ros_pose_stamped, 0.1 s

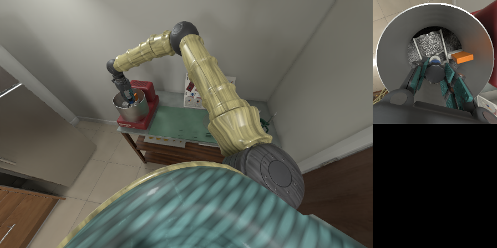R 926 -179 236, -1 0 -100, 15 -99 0, 38. Base. Head -39 52. Camera 107 -50 840, 47 -39 -79, -64 -77 0
pose: {position: {x: 0.9256, y: -0.1790, z: 0.2362}, orientation: {x: 0.997, y: 0.077, z: -0.004, w: 0.000}}
gripper: {position: 0.0381}
base: {forward: 0.0000, left: 0.0000, turn_left: 0.000}
head: {pan: -0.689, tilt: 0.910}

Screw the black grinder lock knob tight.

pose: {position: {x: 0.9289, y: -0.1744, z: 0.2367}, orientation: {x: 0.988, y: -0.154, z: 0.002, w: -0.001}}
gripper: {position: 0.0003}
base: {forward: 0.0001, left: 0.0000, turn_left: -0.001}
